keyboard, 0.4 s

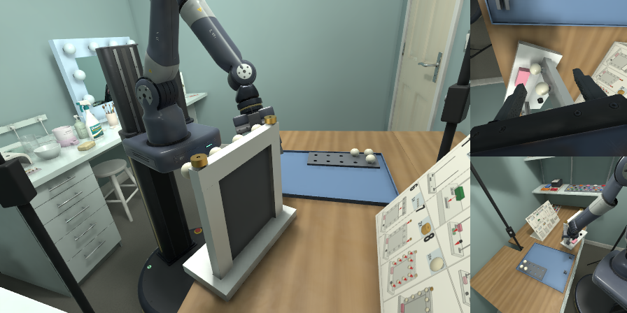R 46 289 607, 18 91 -38, 98 -17 4, 79. Base. Camera 454, -5 43 90, 99 12 0

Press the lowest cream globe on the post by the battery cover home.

> d22 f19 s3 k5 e13 j8
